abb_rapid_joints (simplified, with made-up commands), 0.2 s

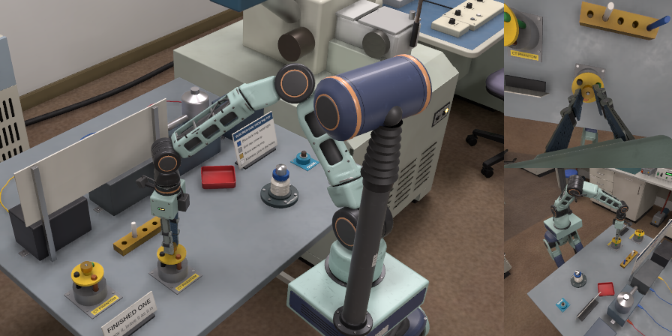R joints 4 38 51 104 -35 56 -151, 429 267 115, 0 0 -100, 54 -84 0, 26. Torso joints 373. Base. Camera -646 999 1317, 58 -55 -59, -67 -74 3
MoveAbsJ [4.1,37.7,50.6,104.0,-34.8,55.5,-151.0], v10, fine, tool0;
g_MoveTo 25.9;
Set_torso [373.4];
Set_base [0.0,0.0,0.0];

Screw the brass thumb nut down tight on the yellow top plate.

MoveAbsJ [-0.2,35.0,44.4,104.2,-30.2,53.3,-128.0], v150, fine, tool0;
g_MoveTo 20.4;
Set_base [-0.1,0.0,0.0];
